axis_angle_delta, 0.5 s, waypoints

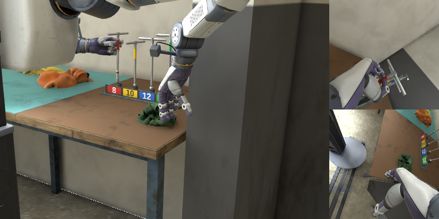R 287 -327 102, -13 -37 -92, 35 85 -39, 96, tips 15 -12 123, 21 106 124, 4 106 125, -13 107 122, -28 104 102. L 670 144 218, -21 -98 5, -98 21 3, 0, tips 18 -36 106, 19 -53 108, 6 -45 63, -10 -43 56, -22 -42 51. Camera -650 -815 439, 83 47 -29, 50 -87 3

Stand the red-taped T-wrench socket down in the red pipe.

right position: 0.0 0.0 0.0; thumb: 0.0 0.0 0.0; ring: 0.0 0.0 0.0
left position: 0.6 -0.3 0.0; rotation: -0.76 -0.65 0.02 0.9; gripper: 0.0; thumb: 0.2 -1.6 -0.8; index: 0.4 1.8 -1.5; middle: 0.0 0.0 0.0; ring: 0.0 0.0 0.0; little: 0.0 0.0 0.0
